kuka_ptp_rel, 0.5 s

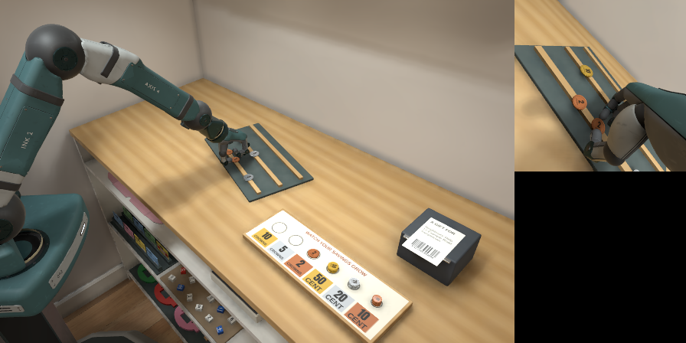R joints -41 34 104 5 0, 502 406 13, 0 0 -100, 75 66 0, 11, tips 17 28 107, 17 65 108, 7 43 74. Torso joints 553. Camera 605 -563 694, -3 80 -60, 100 0 -6

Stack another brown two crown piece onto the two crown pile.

PTP_REL {A1 0.06, A2 -0.97, A3 0.06, A4 0.90, A5 -0.05}
GRIP(0.0)
SET_thumb({thumb_x -0.3, thumb_y 3.7, thumb_z -1.9})
SET_index({index_x 1.1, index_y -3.1, index_z -2.8})
SET_middle({middle_x 0.0, middle_y -0.8, middle_z -4.0})
